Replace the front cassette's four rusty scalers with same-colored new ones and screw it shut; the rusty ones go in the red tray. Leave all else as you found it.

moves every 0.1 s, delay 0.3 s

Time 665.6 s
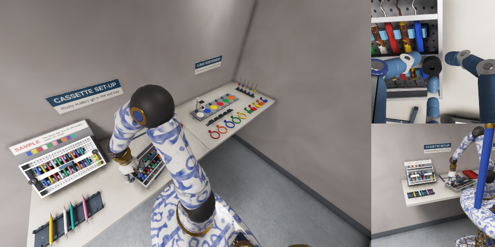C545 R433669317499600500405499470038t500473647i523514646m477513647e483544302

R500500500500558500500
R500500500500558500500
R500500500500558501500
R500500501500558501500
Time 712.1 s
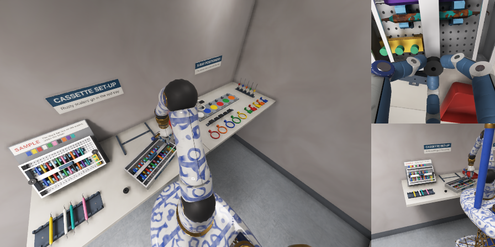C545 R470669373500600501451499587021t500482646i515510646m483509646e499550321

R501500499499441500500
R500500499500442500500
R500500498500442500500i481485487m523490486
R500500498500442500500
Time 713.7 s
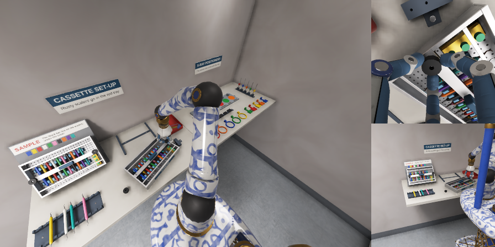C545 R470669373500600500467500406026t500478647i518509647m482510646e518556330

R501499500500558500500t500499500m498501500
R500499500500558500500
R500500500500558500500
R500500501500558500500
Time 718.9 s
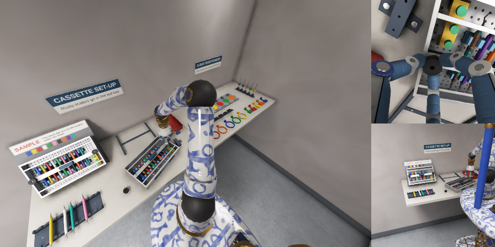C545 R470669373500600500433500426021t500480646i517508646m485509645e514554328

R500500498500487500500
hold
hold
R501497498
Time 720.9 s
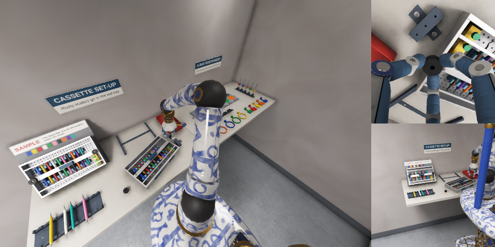C545 R478663379500600500436500423021t500480646i516508646m485509645e520553327

R528500521500555500500e500504504
R528500521500555500500e500505505
R528500520500553499500e499505506
R525501517500547499500e498505506
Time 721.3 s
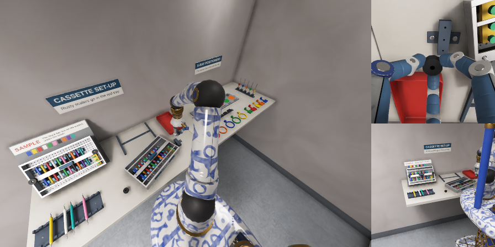C545 R490663387499600500400499492021t500480646i516508646m485509645e519553327

R520504515500540500500m518489489e498505507
R515513511501530500500
R510522507501520500500
R505529504500510500500
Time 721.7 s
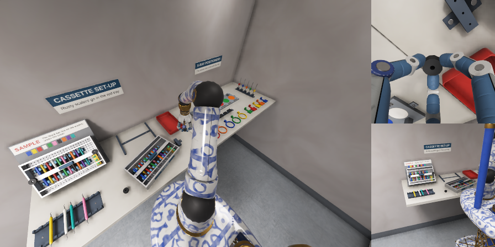C545 R501663395500600500421500561021t500480646i516508646m485509645e518555329

R502530502500504500500
R501523500
R500515499
R499510499
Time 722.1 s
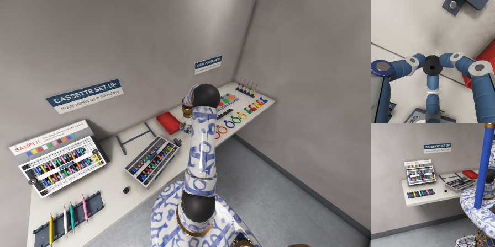C545 R505673398500600500439500579021t500480646i516508646m485508645e518560334

R499508500t500514494i484490491m514491493
R500504500t500505498i494496497m505497498
Rt500499500i501500500m500501500
Rt500499500i501500500m499501500
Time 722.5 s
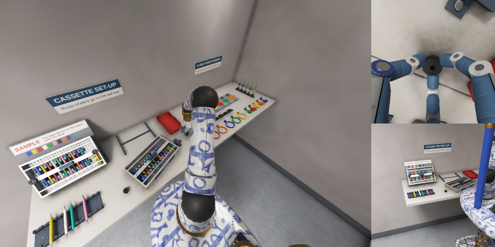C545 R505680398500600500439500579021t500480646i516508646m485508645e518564337

Rt500498500i501501500
Rt500498499i501501499m498501499
Rt500495499i505503499m495503499
Rt500495500i506504500m494504500
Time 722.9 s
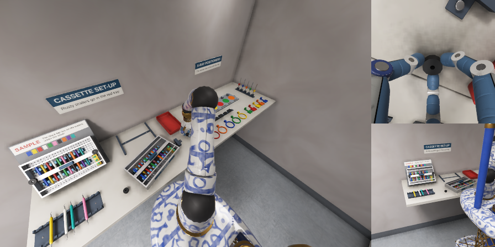C545 R505680398500600500439500579026t500478647i518509647m483510646e518564338

Rm495503501
Rm497502501
hold
hold
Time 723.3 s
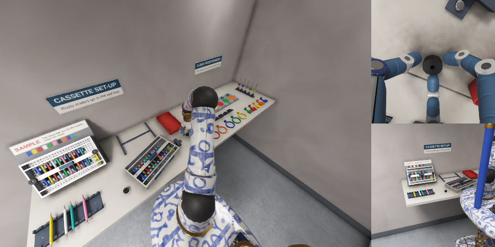C545 R505680398500600500439500579036t500473646i523512646m478513645e518564338

R500489500
R500476500
R498463498
R494457495500499500500
R485462486500497500500t500504499i495498499m504498499
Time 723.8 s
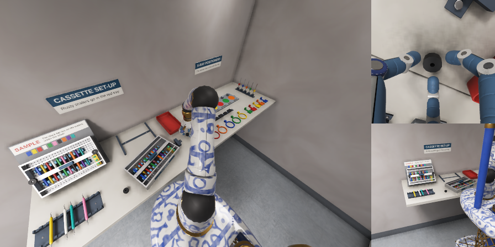C545 R505678398500600500439500579039t500472647i524514646m477514646e518563337

R475473476499495500500t500501500i499500500m501500500
R465485466499494500500t500504499i495498499m504497499
R458493460500493500500t500499501i501500501m499500501
R455497457500492500500
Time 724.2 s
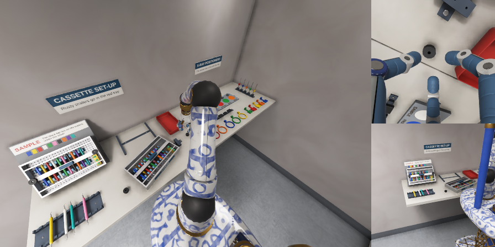C545 R501662394500600501437499578036t500474646i523513646m478513646e516555329

R455498457499492500500
R455498457499492501500t500499500i501501500
R455498457499492501500
R455498457499492500500
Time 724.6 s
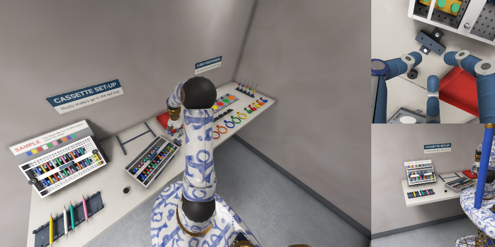C545 R483659377500600501429499570036t500474647i522513647m478513647e510547319

R457499459499492500500
R461499462499493500500
R467498468499494501500e492498493
R475498476499495501500e495499496
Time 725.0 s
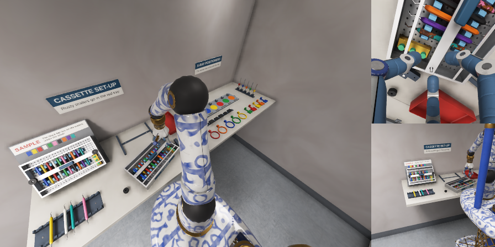C545 R465658359500600501421500562037t500473647i523513647m478513647e503543311

R483499484500497501500e496500497
R490500491500498500500
hold
hold
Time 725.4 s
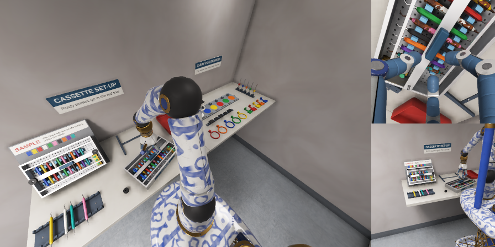C545 R452658347500600500416500555037t500473647i523513647m478513647e499542307

hold
hold
R500508501
R500516502
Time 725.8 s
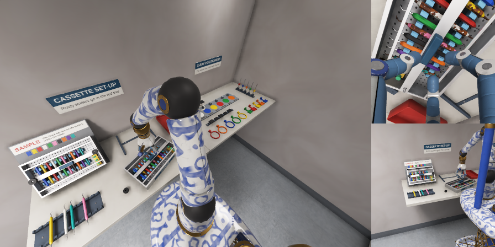C545 R450658346500600501416500554037t500473647i523513647m478513647e498542306

R500518502
R500516500
R500513500
R500512500
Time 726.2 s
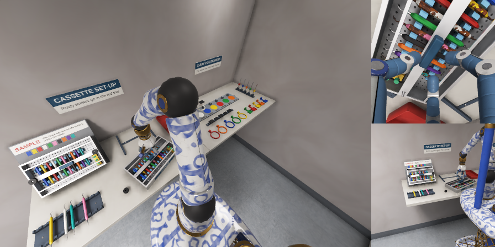C545 R450662346500600500416500554037t500473647i523513647m478513647e497543308

R500511500
R500511500
R500507500
hold
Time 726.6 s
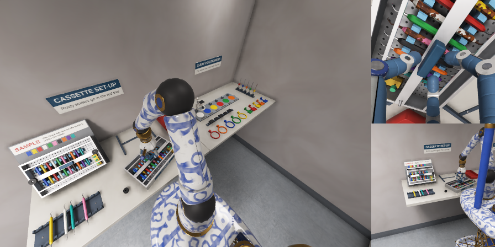C545 R450668346500600500416500554037t500473647i523513647m478513647e495545312

hold
Rt500503500i497498500m503499500
Rt500509500i492496500m508496500
Rt500502499i498498499m503499499
Rt500506498i492495497m508495497
